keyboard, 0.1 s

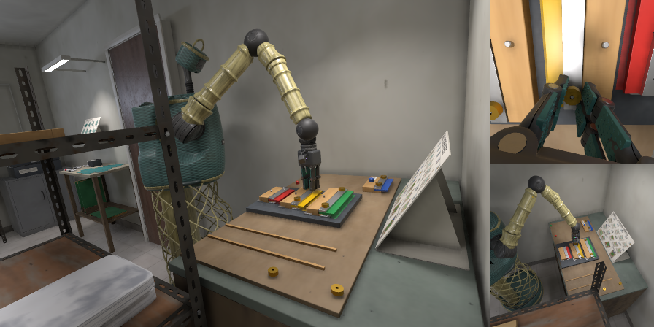R 239 322 1021, 0 100 1, -60 0 80, 22. Camera 404, -2 19 98, 99 12 0

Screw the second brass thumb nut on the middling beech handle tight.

> z12
